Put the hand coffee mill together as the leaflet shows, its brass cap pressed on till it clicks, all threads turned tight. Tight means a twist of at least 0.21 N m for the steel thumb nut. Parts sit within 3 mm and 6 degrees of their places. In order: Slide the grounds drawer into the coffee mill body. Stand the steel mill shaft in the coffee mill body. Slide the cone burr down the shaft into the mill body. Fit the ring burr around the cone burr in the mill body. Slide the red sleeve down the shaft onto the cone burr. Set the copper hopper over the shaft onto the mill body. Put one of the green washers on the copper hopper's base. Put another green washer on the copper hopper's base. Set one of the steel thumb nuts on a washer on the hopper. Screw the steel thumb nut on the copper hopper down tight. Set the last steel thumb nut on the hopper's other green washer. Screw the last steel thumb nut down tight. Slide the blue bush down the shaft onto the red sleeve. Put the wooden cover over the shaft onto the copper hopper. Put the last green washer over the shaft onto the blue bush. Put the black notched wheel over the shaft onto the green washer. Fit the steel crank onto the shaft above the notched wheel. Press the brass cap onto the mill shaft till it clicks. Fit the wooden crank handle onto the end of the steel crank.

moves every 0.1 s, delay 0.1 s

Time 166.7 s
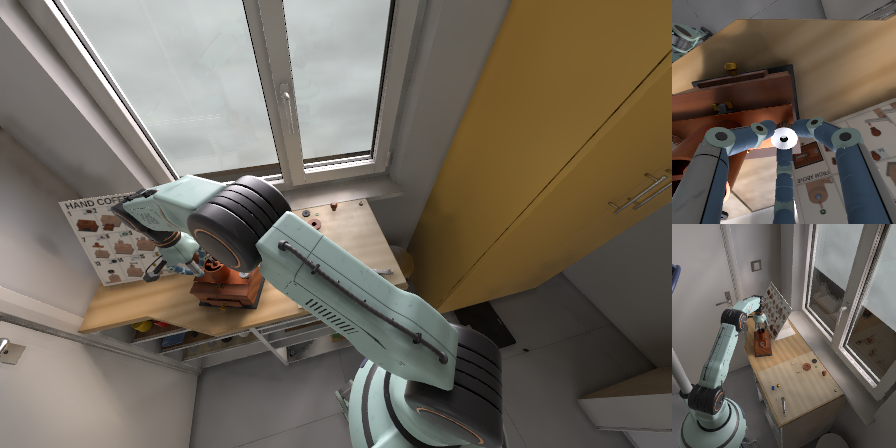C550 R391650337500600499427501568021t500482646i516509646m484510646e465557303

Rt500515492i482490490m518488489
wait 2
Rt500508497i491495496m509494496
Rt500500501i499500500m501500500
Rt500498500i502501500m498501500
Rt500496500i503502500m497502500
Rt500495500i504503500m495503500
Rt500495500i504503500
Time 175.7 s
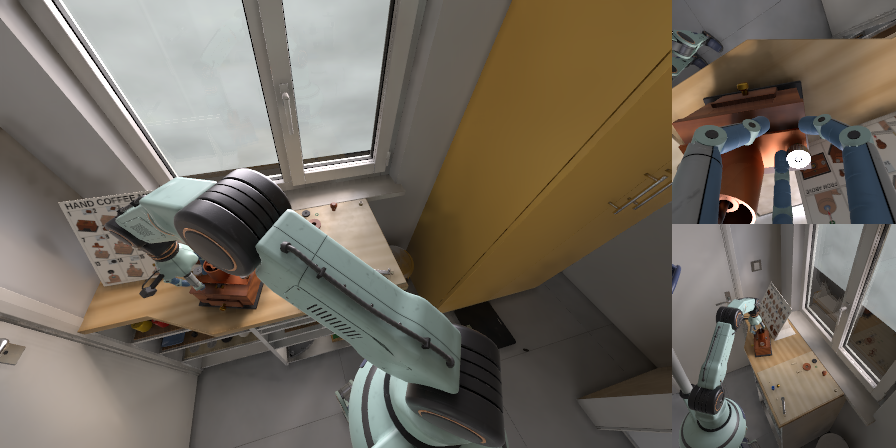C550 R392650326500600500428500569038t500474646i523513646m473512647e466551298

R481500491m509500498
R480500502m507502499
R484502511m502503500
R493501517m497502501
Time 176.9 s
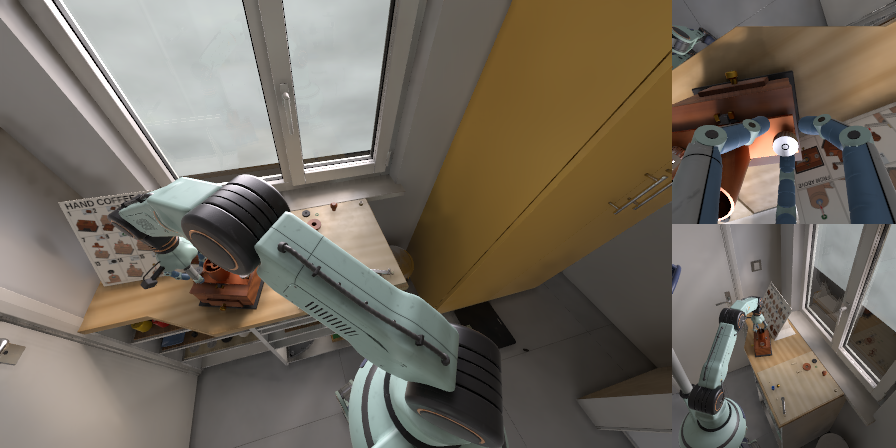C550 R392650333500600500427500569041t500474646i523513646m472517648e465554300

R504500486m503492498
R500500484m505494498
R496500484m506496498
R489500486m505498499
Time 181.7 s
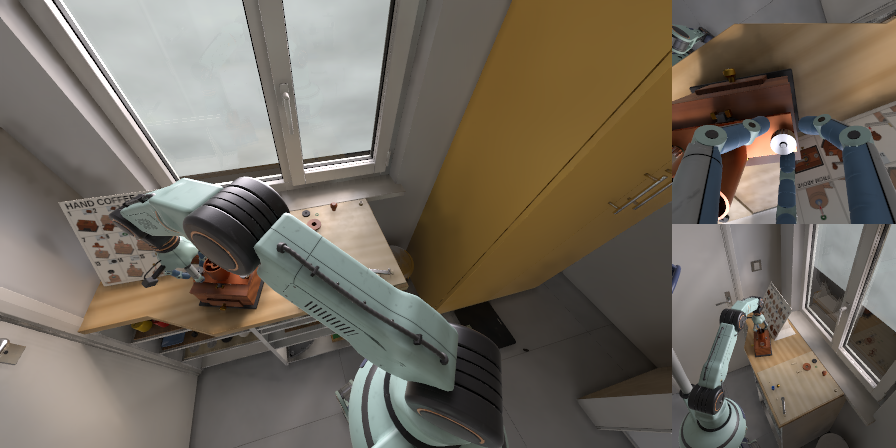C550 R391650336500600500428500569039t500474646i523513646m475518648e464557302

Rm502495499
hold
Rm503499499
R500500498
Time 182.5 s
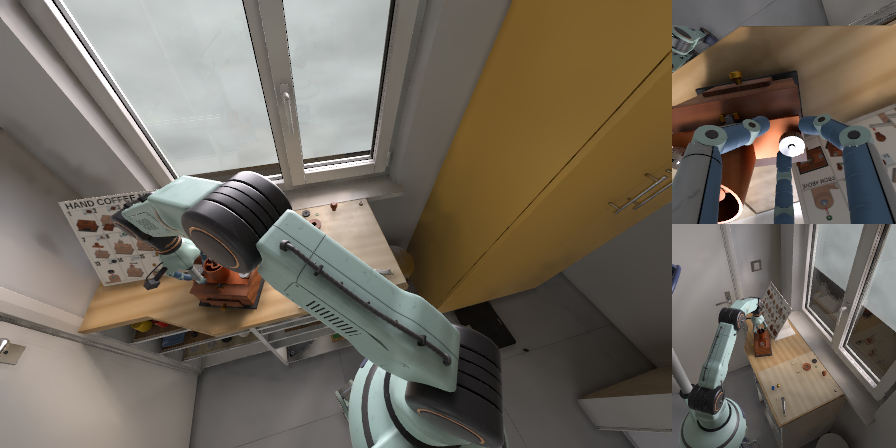C550 R393650331500600500428500569039t500474646i523513646m473515648e466553300

R500501483m506498499
R495500482m508498498
R487500485
R481500492
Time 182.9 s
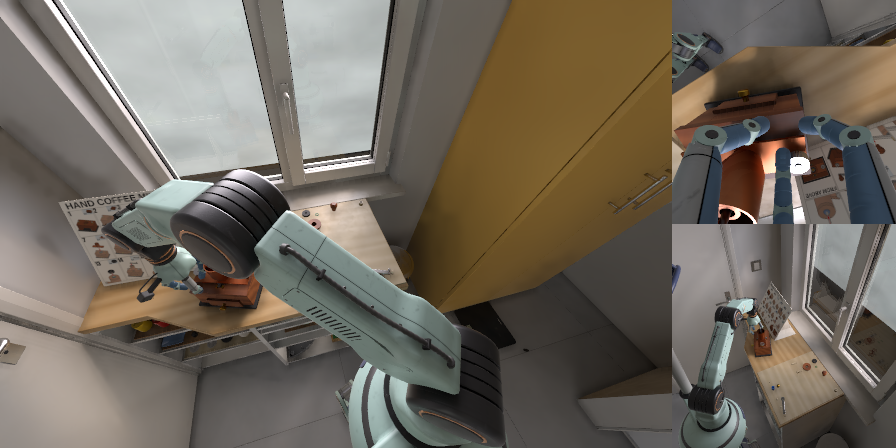C550 R391650324500600500428500569035t500474646i523513646m479511646e465552297

R479501503m502501500
R481501511
R491501517m498501501
R501501519
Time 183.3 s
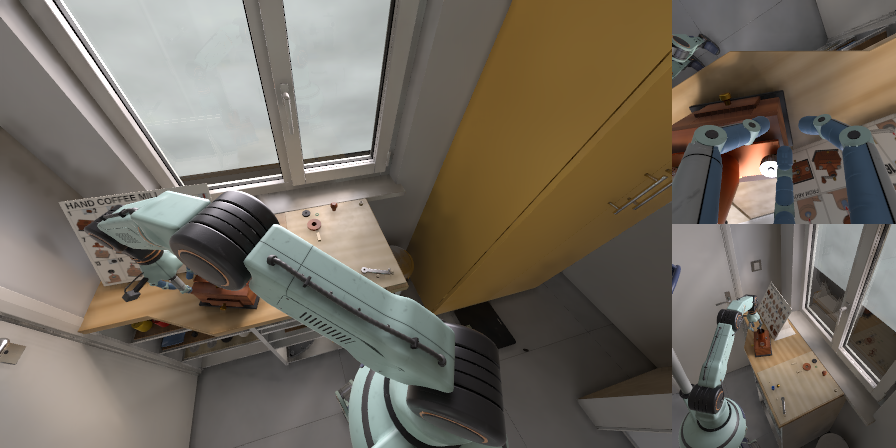C550 R384651328500600500428500569035t500474646i523513646m480513646e461561298

R508500516
R512500511m498500500
R514500506
R514500503
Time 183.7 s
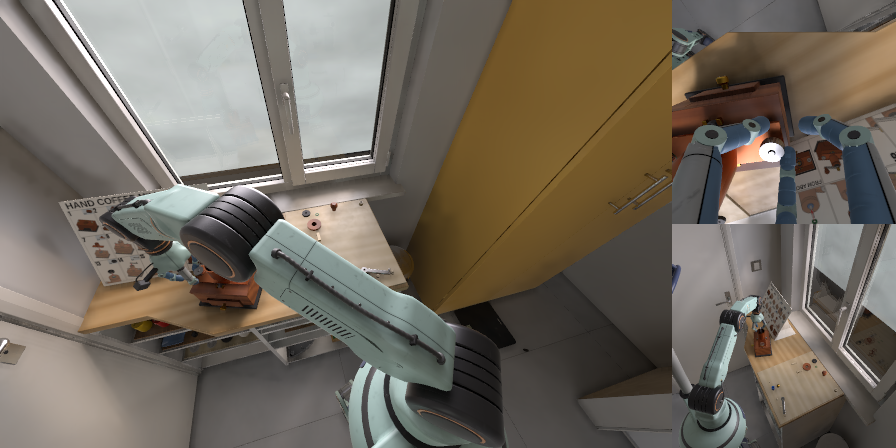C550 R388651333500600500427500569036t500474646i523513646m482518646e464558301

R514500498m496496501
R513499493m498494500
R510500488m500492499
R506500485m502490498
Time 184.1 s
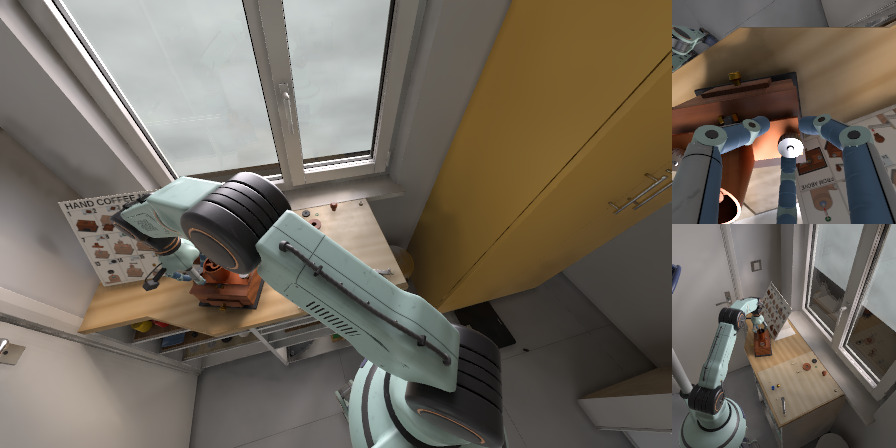C550 R393651331500600500428500569041t500474646i523513646m472519648e466553300

R501500482m505488498
R495499481m507491497
R487500485m505496499
R482501493m502503500
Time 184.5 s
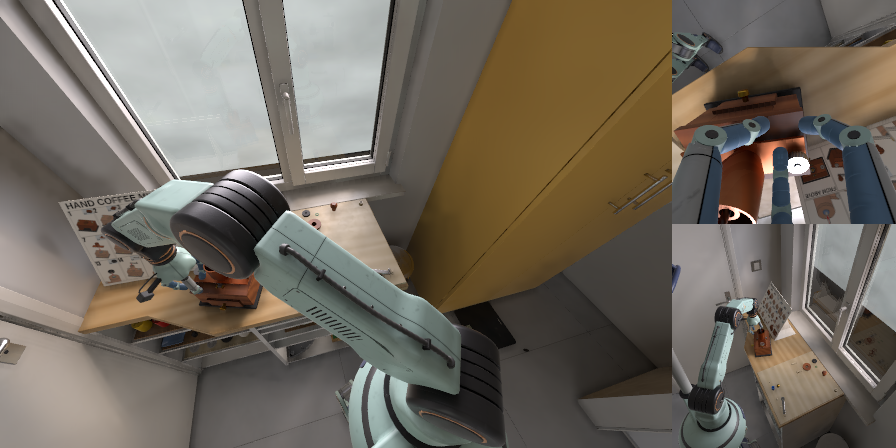C550 R391651324500600500428500569035t500474646i523513646m477508646e465552297

R480501503m500505501
R482500511
R491501517m498505501
R501501520
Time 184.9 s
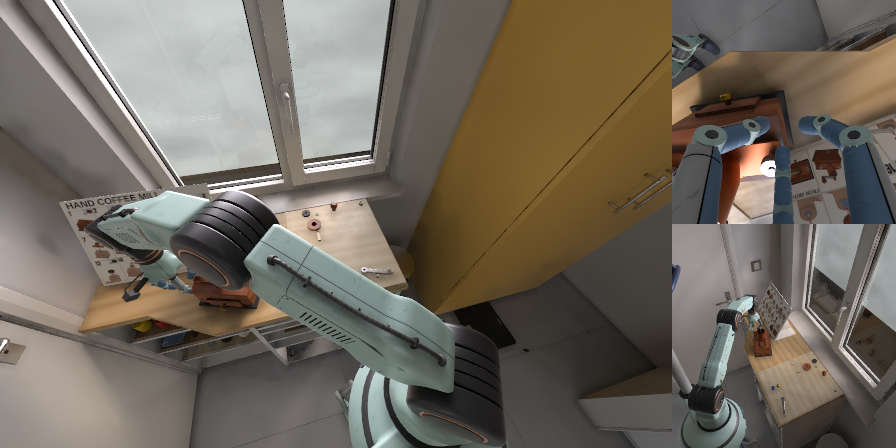C550 R384651328500600500428500569035t500474646i523513646m479512646e461561298

R508500517m498501501
R512500511
R513500506
R514500502
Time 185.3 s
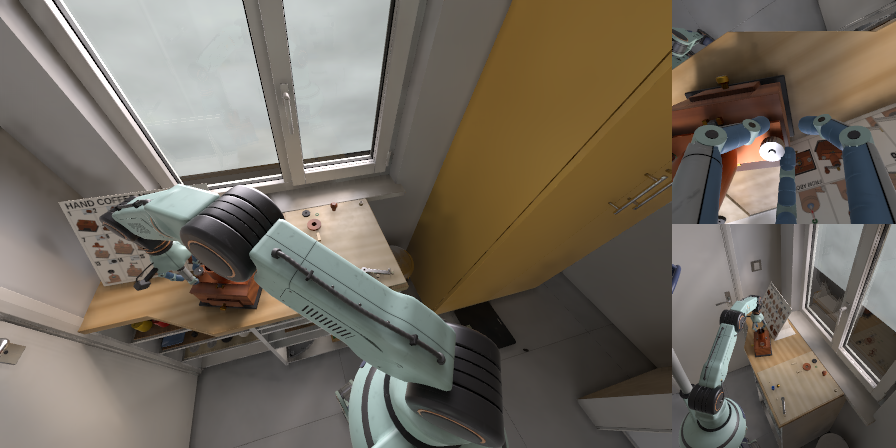C550 R388651333500600500427500569036t500474646i523513646m481518647e463558301

R514500498m496497500
R513500493m496492499
R510500488m499490499
R506500485m503490498
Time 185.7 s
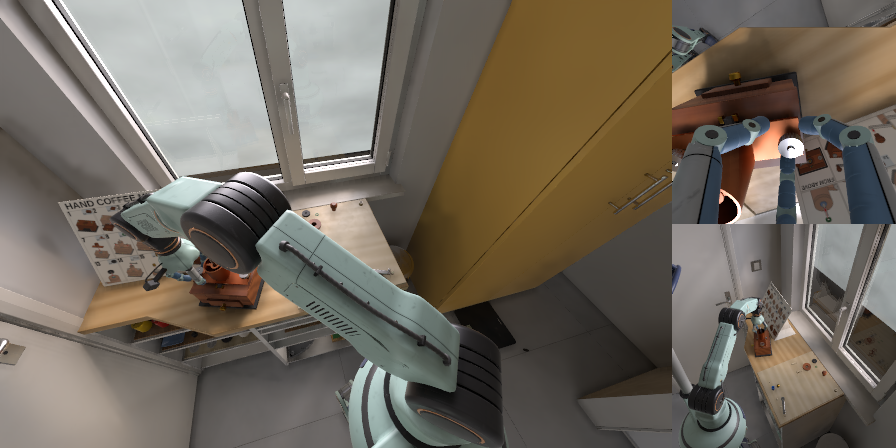C550 R393651331500600500428500569041t500474646i523513646m471517648e466553300

R501500483m506491498
R495499482m506495498
R487500486m504497499
R482501492m502502500
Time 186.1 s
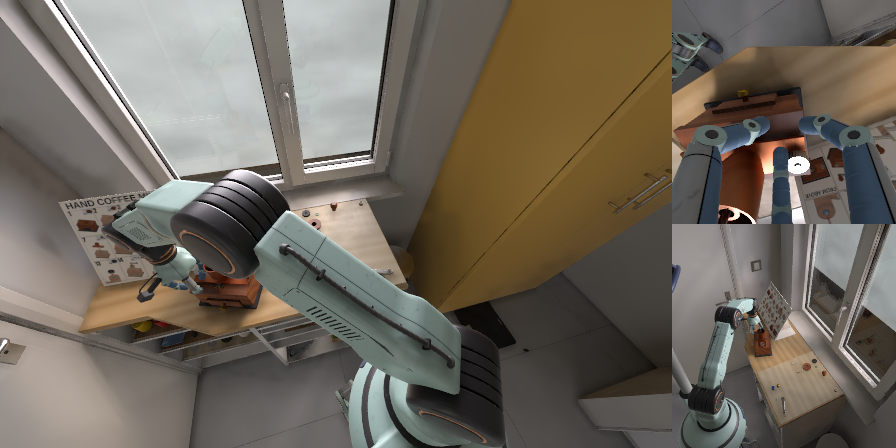C550 R391651325500600500428500569035t500474646i523513646m478508646e465552297

R480500502m500504501
R482500510m499505501
R491501518
R501501520
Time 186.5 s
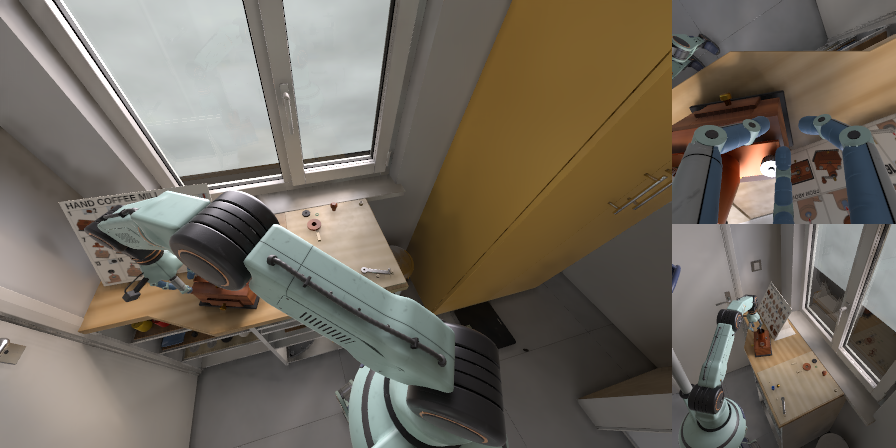C550 R384651328500600500428500569036t500474646i523513646m478513646e461561298

R508500516
R512500511
R513500506
R514500503m496497501
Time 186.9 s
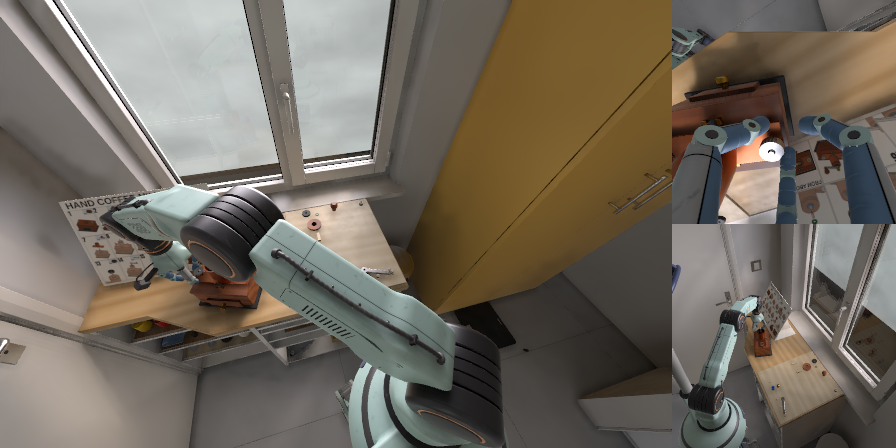C550 R388651333500600500427500569036t500474646i523513646m481518646e463559301

R514500498m496496500
R513500493m497494500
R510500488m499491499
R507499484m502489499
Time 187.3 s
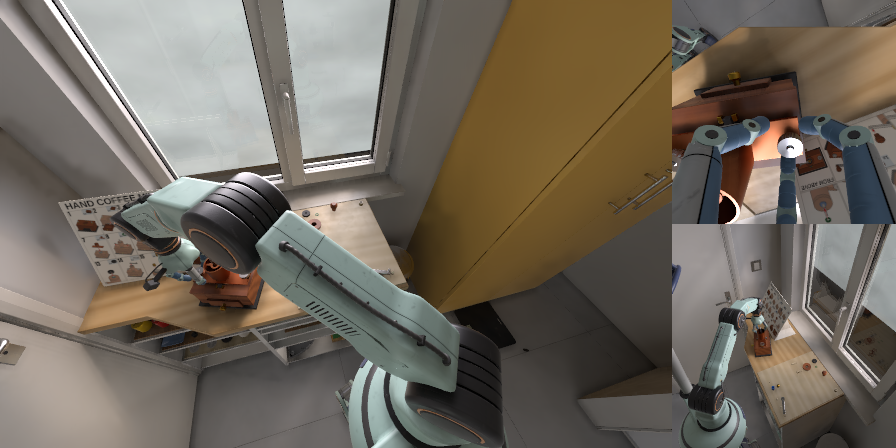C550 R393651331500600500428500569041t500474646i523513646m472519648e466553300

R501500482m505489498
R495500482m506493498
R487501486m504498499
R482500492m502503500
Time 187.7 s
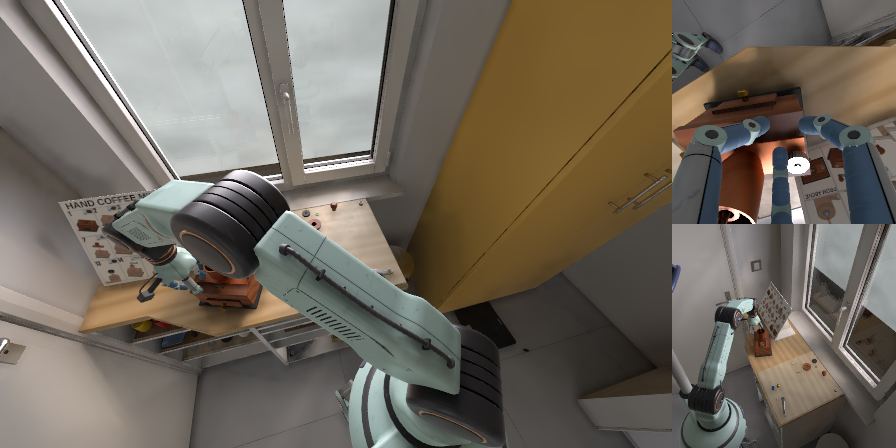C550 R391651325500600500428500569035t500474646i523513646m477508646e465552297

R480500502m500504500
R482501510m499505500
R491501517m499505501
R501501520
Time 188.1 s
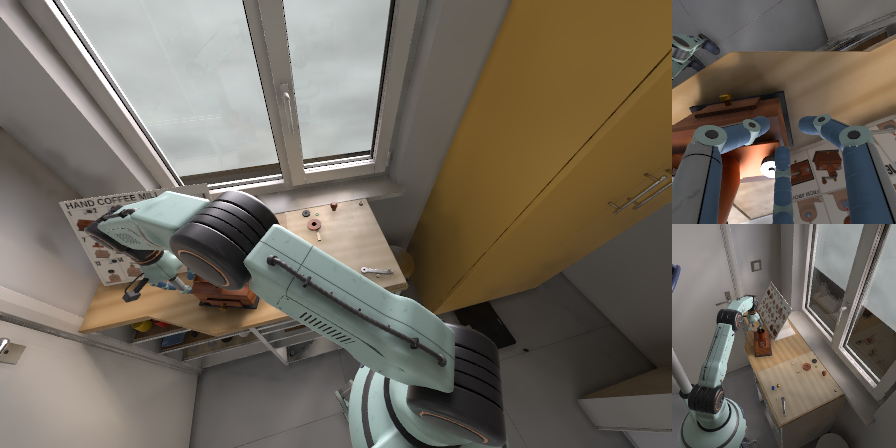C550 R384651328500600500428500569035t500474646i523513646m478513646e461561298

R508500517m499501501
R512500511
R513500506m498498500
R513500504
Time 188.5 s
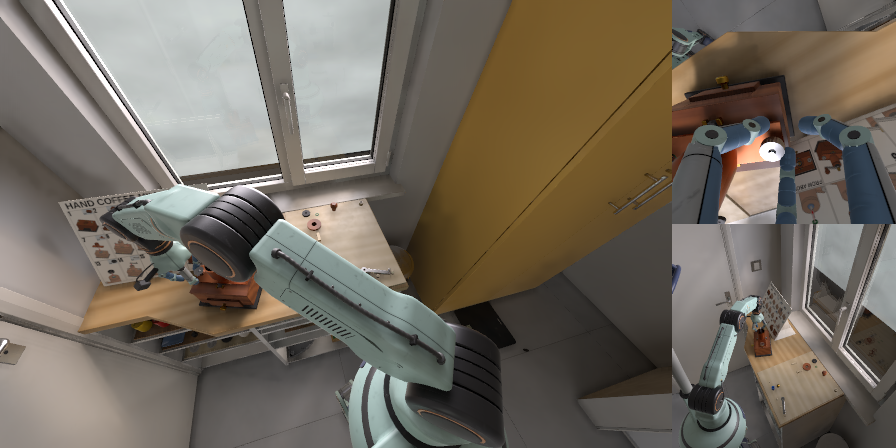C550 R388651333500600500427500569036t500474646i523513646m482519646e463558301

R511499507m494494501
R508499510m493491501
R503499506m497494500
R500500502m501499500
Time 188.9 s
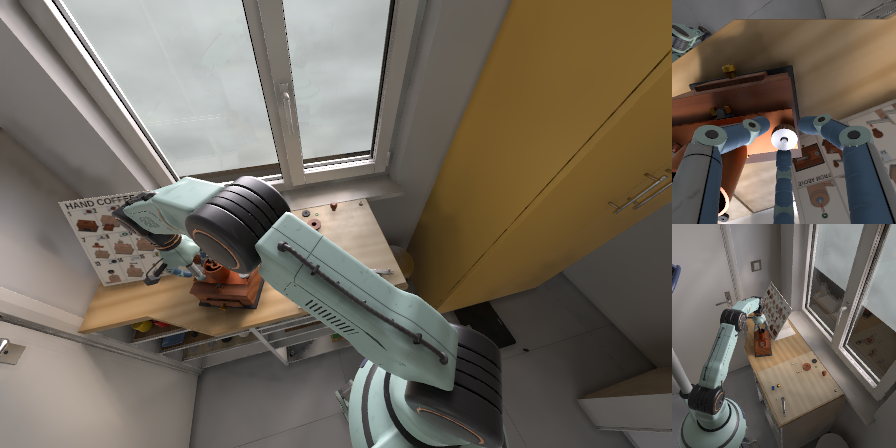C550 R391651336500600500428500569037t500474646i523513646m476512647e464557302

hold
hold
Rt500505500i497498500m506498499
hold
Rt500505500i497498501m505498500
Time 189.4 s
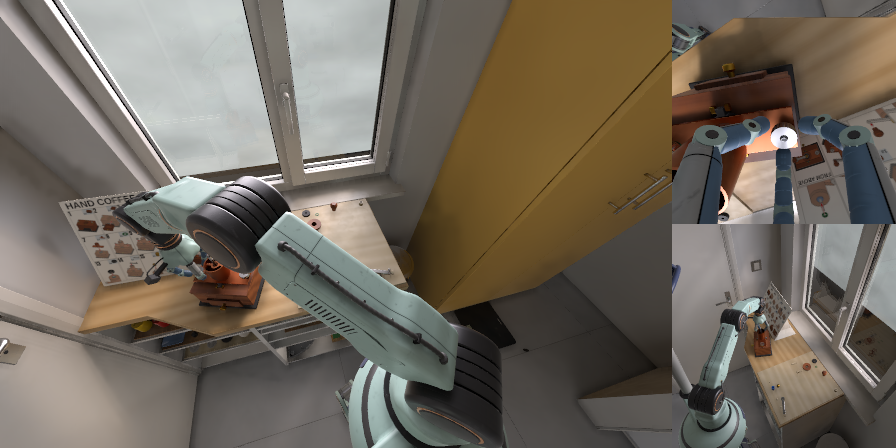C550 R391651336500600500428500569032t500477647i521513646m479512647e465557302

Rt500505500i497498500m504498500
Rt500505500i496498500m499500500
Rt500499500i496497500
Rt500499499i496498500
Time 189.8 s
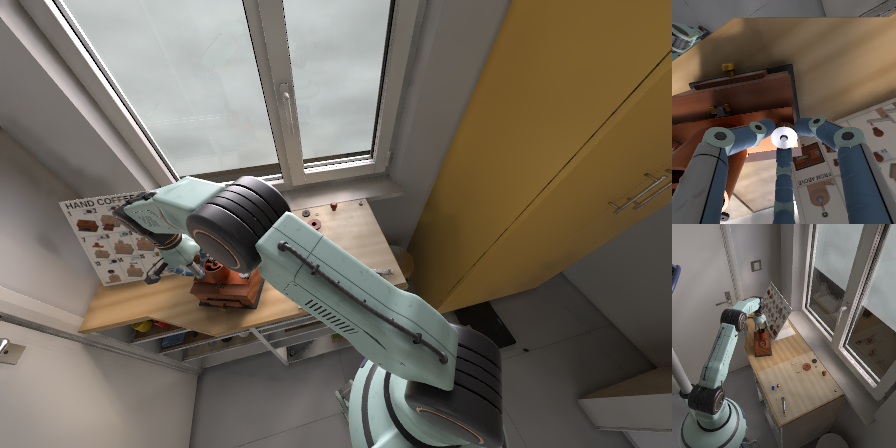C550 R391651336500600500428500569025t500481647i518510647m481511647e465557302

Rt500506497i495497497m507496497
Rt500515494i485491491m517490492
hold
Rt500516493i483490490m518489490
Rt500518491i480488487m521488487
Rt500519490i478487486m523487486
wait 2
R500499500500515500500
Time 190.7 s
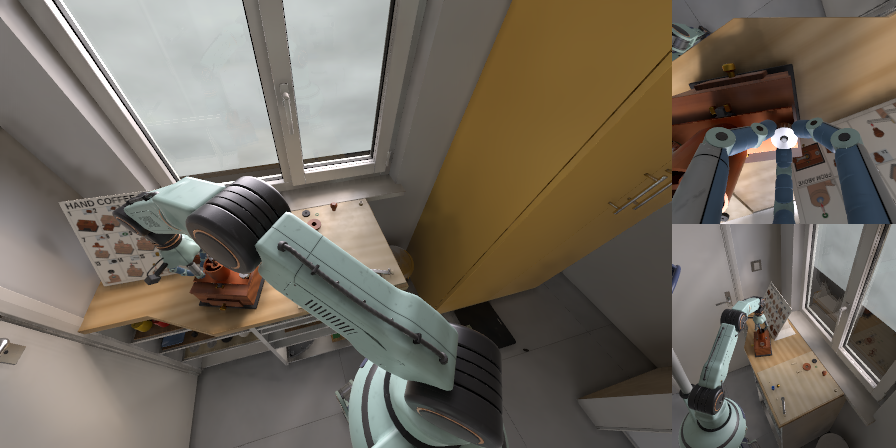C550 R391651336500600500428500569021t500483646i515509646m483510646e465557303

R500499500500530500500
R499499500500535500500
R499499500501535500500t500520490i475488485m522486486
R499499500501533500500t500523488i472487482m524484484
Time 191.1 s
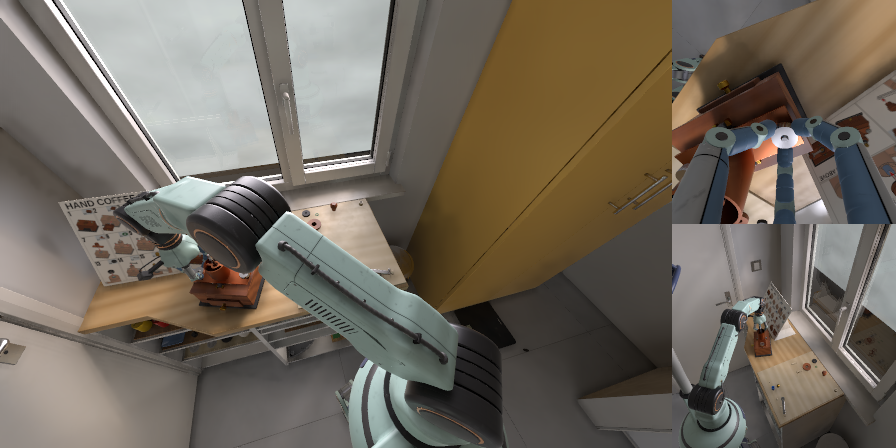C550 R391651336500600500462500592021t500482646i517508646m485511646e465557302

R499499500500530500500t500525486i469486479m526482481
R499499500500518500500t500526485i467486477m527480479
Rm526478479
Ri467489477
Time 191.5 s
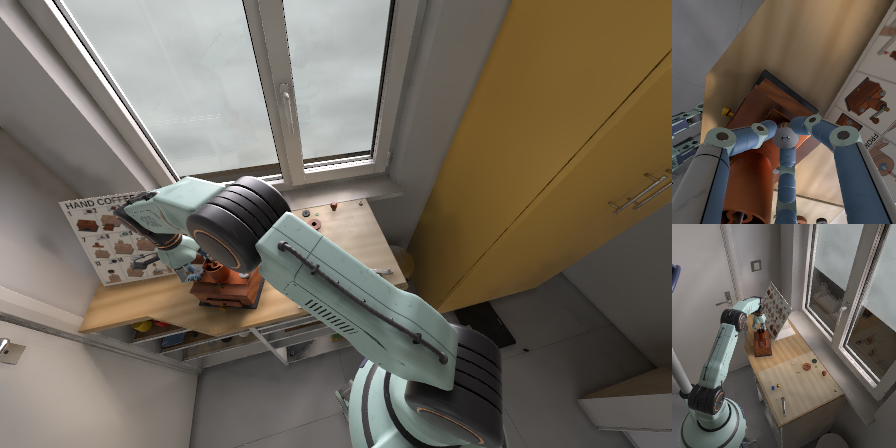C550 R391651336500600500496500600020t500483646i517505646m486513646e465557303

hold
Rt501525485i468490478m526476478
hold
Rt500513494i483494491m515488491
Rt500501500i499500500m501500500
Rt500498500i502501500m499501500
Rt500496500i503502500m497501500
Rt500494500i504504500m494501500
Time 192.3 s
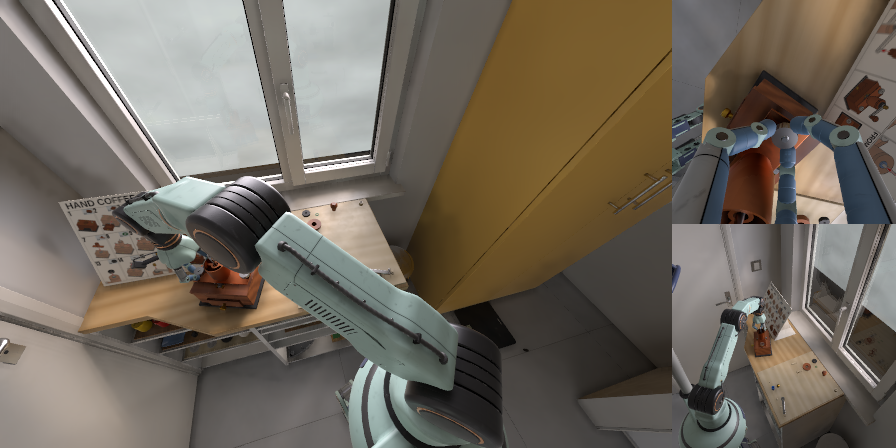C550 R391651336500600500496500600025t500481647i519506646m484514646e465557303

Rt500493500i504506500m493500500
R500501500t500496500m496499500
Ri501503500
hold
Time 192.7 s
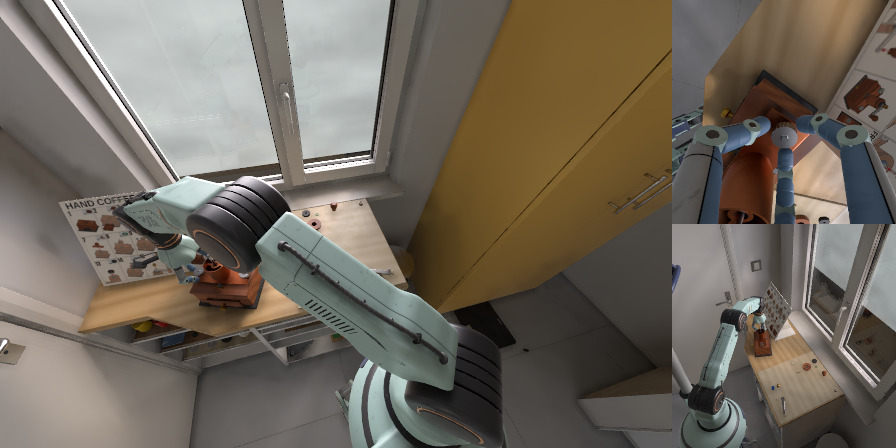C550 R391651336500600500496500600036t500474647i523512646m478514646e465557303

hold
R500500500500494500500
R500500500500486500500
R500500500500476500500
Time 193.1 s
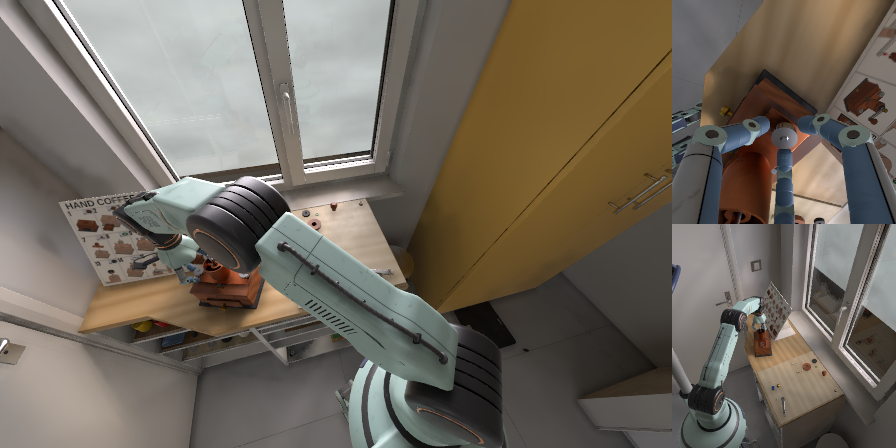C550 R391651336500600500486500599036t500474647i522512646m478514646e465557303

R500500500500469500500
R500499500500466500500
R500500500499466500500
R500500500499473500500
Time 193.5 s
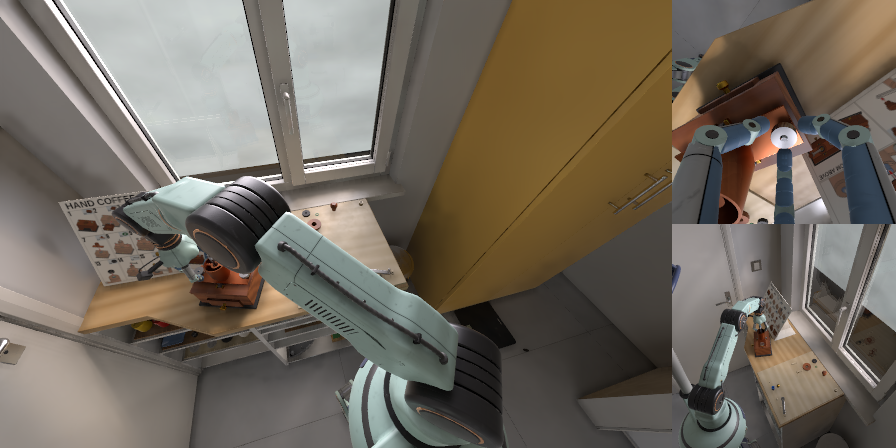C550 R391651336500600500440500580036t500474647i522512646m478514646e465557303

R500500501500482500500
R500500501500491500500
R500500500
hold
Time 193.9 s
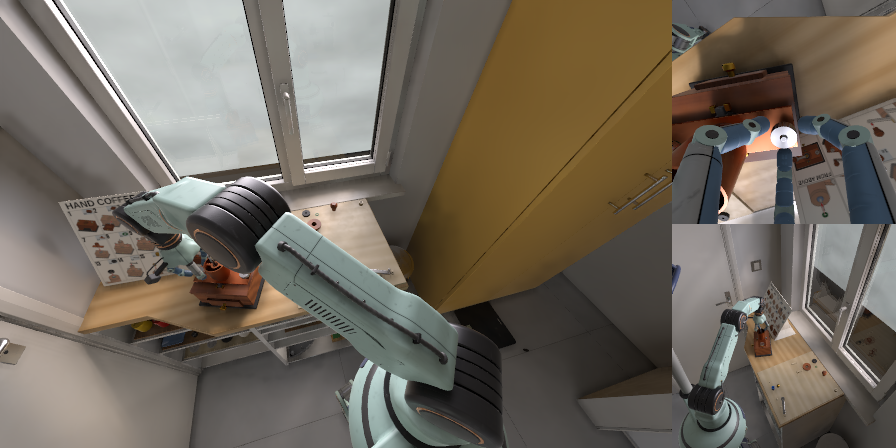C550 R391651337500600500428500569036t500474647i522512646m478514646e465557303

hold
Rt500505500i496498500m503497500
hold
Rt500505500m503498500
Rt500505500i496498500m504498500
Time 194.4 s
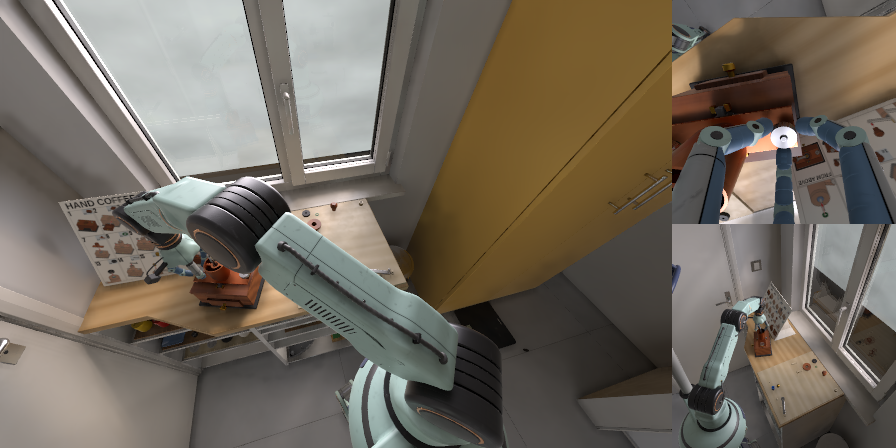C550 R391651336500600500428500569028t500479647i519511646m480511646e465557303

Rt500505500
Rt500500499i496498500m504498500
Rt500502499i499500500m501500500
Rt500512495i488493494m512493494
Rt500522490i476486485m523486485
Rt500527484i469482477m530482477
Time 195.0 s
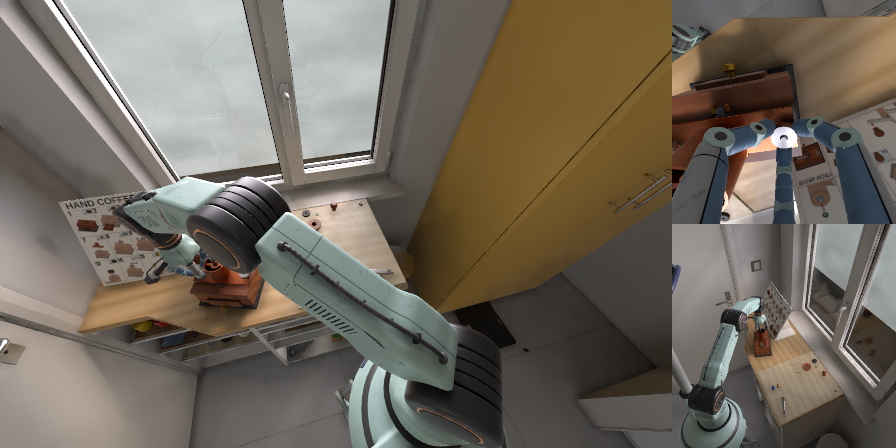C550 R391651336500600500428500569020t500483646i515508646m484509646e465557303

hold
Ri471484478
Rt500525485
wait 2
R500499501500515500500
R500499501501530500500
R500499501501534500500t500523487i472487481m526482481
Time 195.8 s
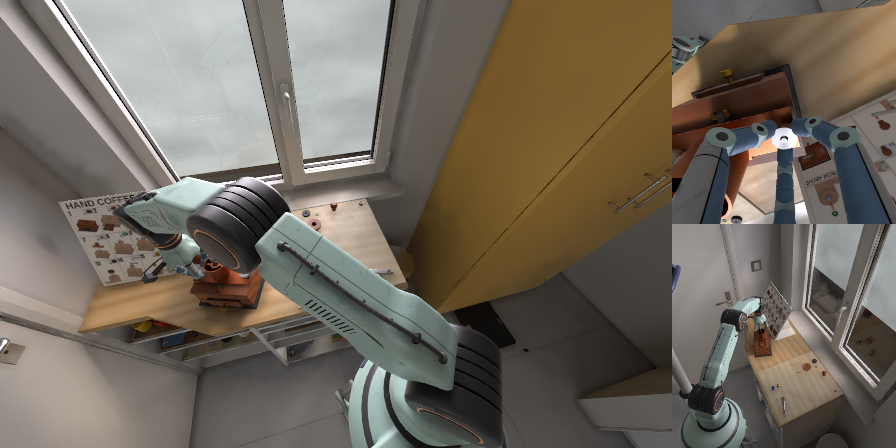C550 R391651336501600500445500584020t500483646i517505645m486512645e465557303

R500499501500534500500t500524486i469490480m525479480
R499499501500534500500t500525485i466491478m524476479
R499499501501530500500i465493478m523475479
R499499501501518500500i465494478m522474479
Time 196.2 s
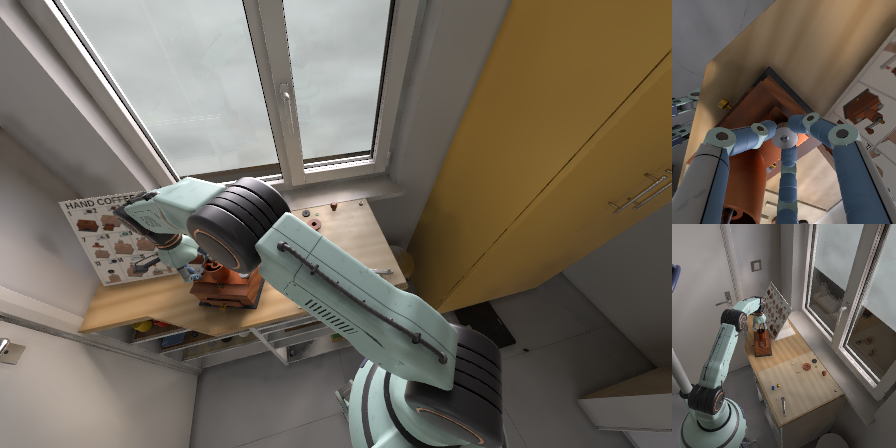C550 R391651336501600500490500600020t500483646i518503645m488514645e464558303

R500499501500507501500
Rt500525486i464496478m522472479
hold
Rt500519490i471494484m520478484
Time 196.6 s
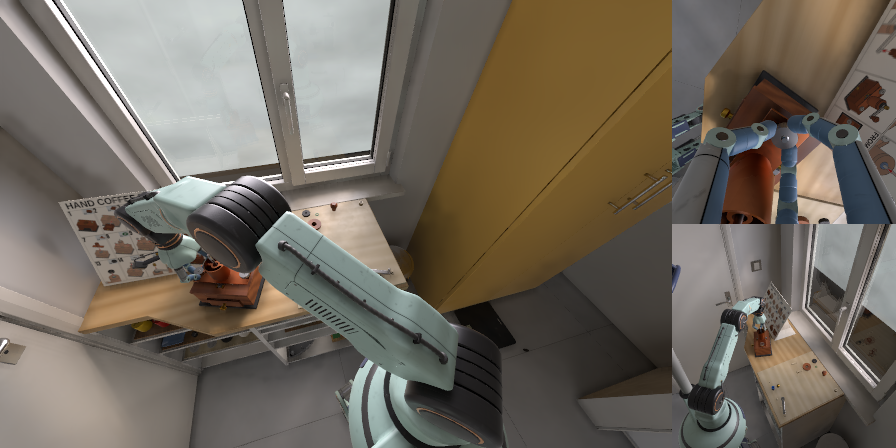C550 R391651336500600499495501600020t500483646i518503645m488514645e465557303

Rt500507497i490498496m507492496
Rt500499500i501500500m499500500
Rt500497500i502502500m497501500
Rt500496500i503503500m496502500
Rt500494499i503506500m492501500
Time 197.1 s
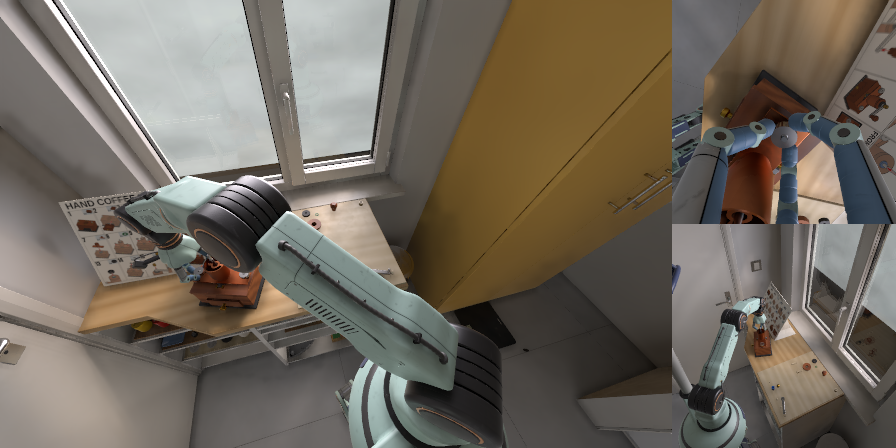C550 R391651337500600500496500600026t500479647i521503646m486515645e465557303

Rt500494500i502508501m493499501
Rt500497500m495498501
Ri500504501
Rm499499500
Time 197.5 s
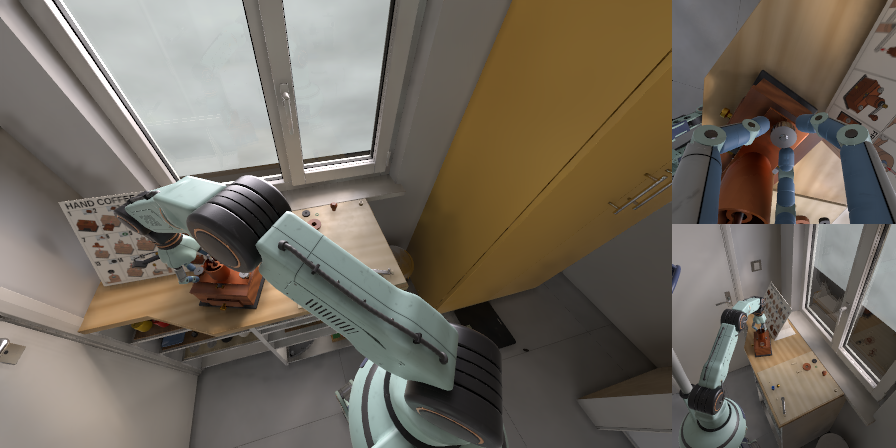C550 R391651337500600500496500600036t500474646i523511647m479514646e465557303

Ri500501500m499499500
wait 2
R500500500500494500500i500501500
R500500500500486500500
R500500500500476500500
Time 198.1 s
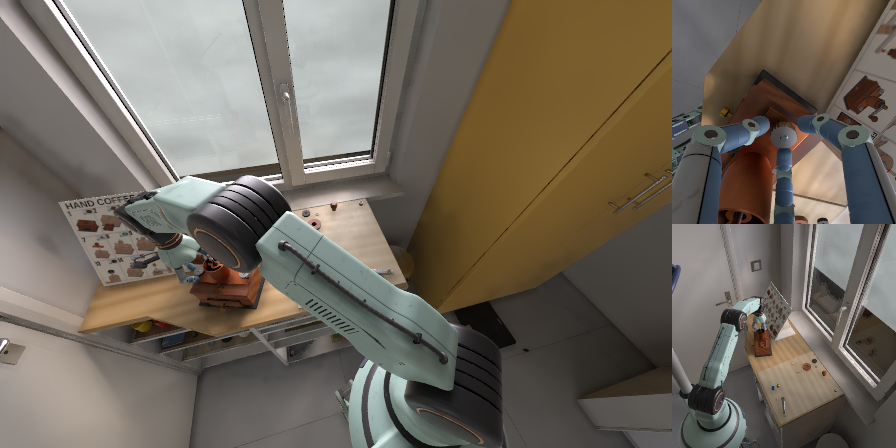C550 R391651337500600500490500599036t500474646i523513647m478513646e465557303

R500500499500468500500
R499500499500465500500
R499500500500466500500
R500500500500473500500
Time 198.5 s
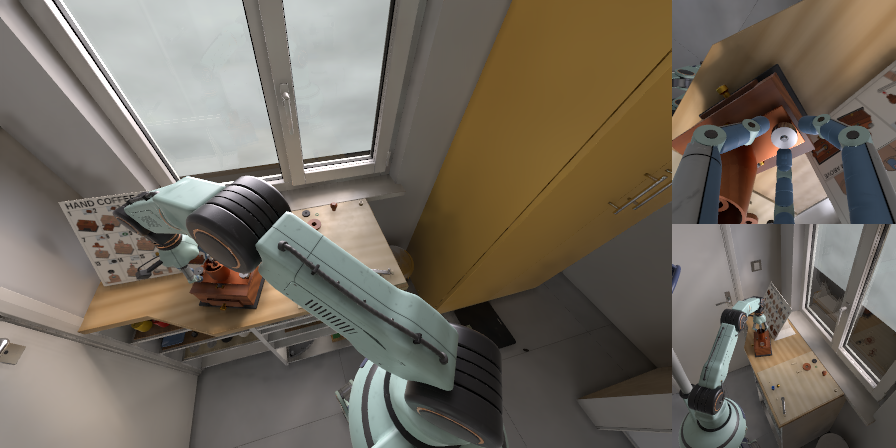C550 R391651336500600500446500584036t500474646i523513647m478513646e465557303

R500500500500482500500
R500500500500491500500
hold
hold
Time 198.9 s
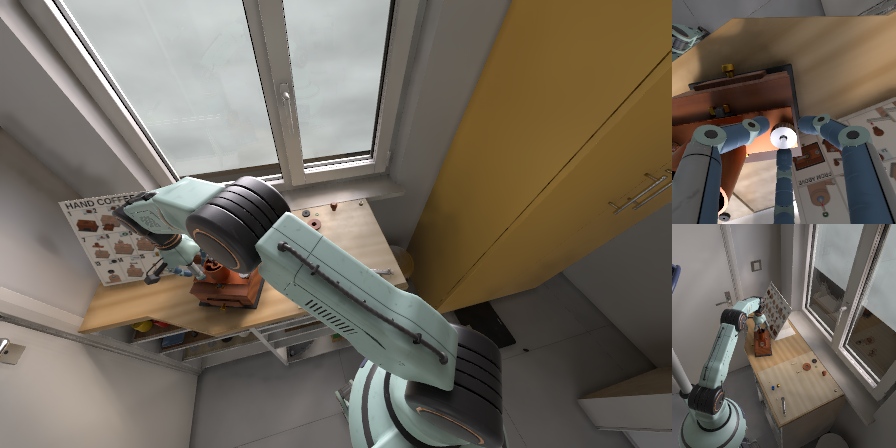C550 R391651336500600500427500569036t500474646i523513647m478513646e465557302

Rt500504500i496497500m503498500
hold
Rt500504500i495497500m504498500
Rt500504500i495498500m504498500
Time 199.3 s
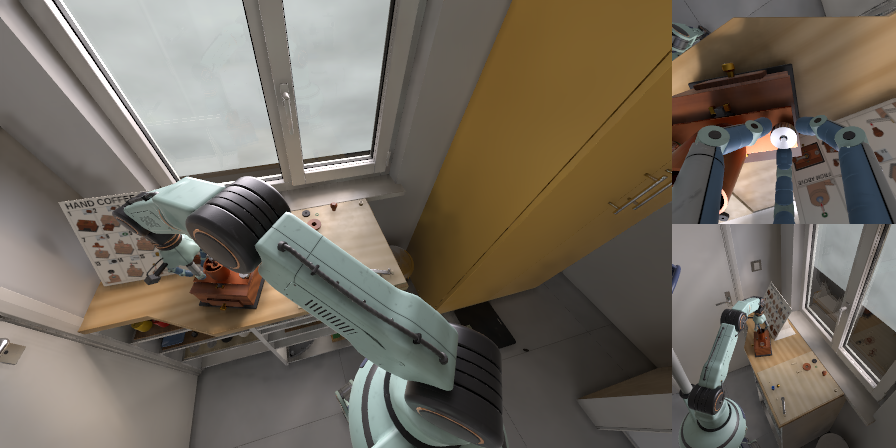C550 R391651336500600500428500569028t500478646i519511647m481511646e465557302

Rt500504500i495498500m504498500
Rt500504500i495497500m499500500
Rt500504498i494496497m506496497
R500500500t500514493i482489488m519489489
Rt500518490i477486484m524486485
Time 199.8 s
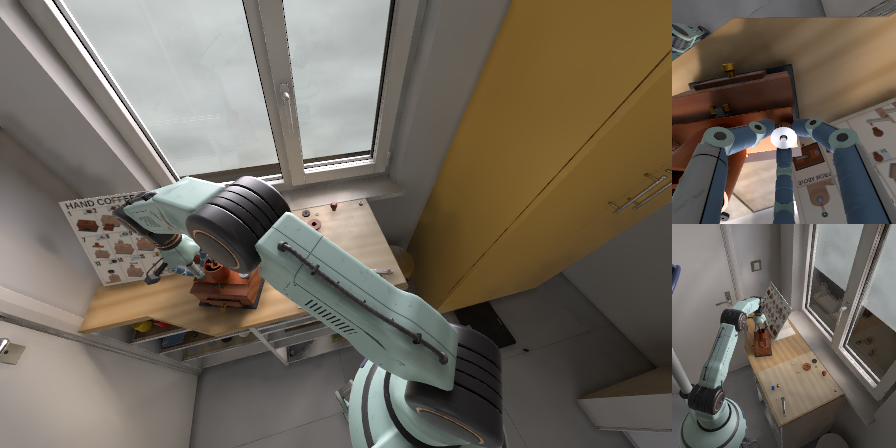C550 R391651336500600500428500569023t500480646i516509647m482510646e465557303

Rm523487486
Ri478487485m522488487
Rm522489487
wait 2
R500499500500515500500
R500499500500530500500
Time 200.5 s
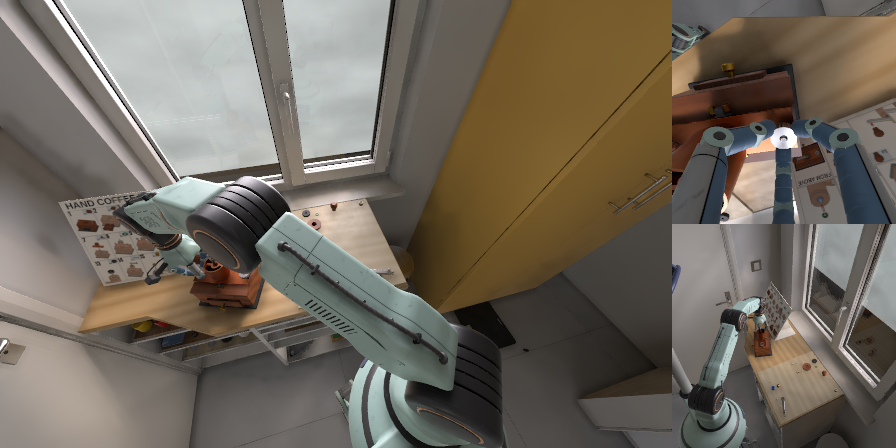C550 R391651336500600500434500575021t500481646i516508646m484510646e465557303

R500499500500535500500
R500499500500535500500i475491485m519485487
R500499500500533500500t500516492i475494486m518483487
R500499500500529500500i474496486m516480487
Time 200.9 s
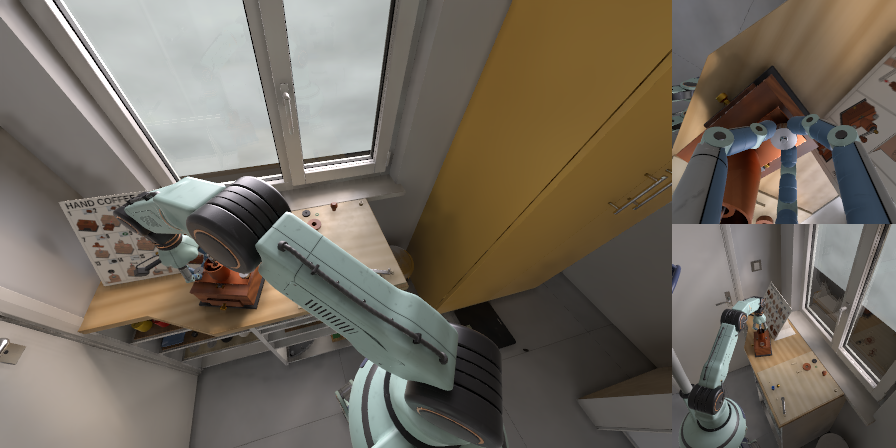C550 R391651336500600500481500598020t500483645i517502645m488515645e465557303

R501499500501517500500t500518491i471497484m518476485
R501498500501507500500t500520489i468497481m519473482
Rt500523487i465497478m521470479
Ri465498479m520469479
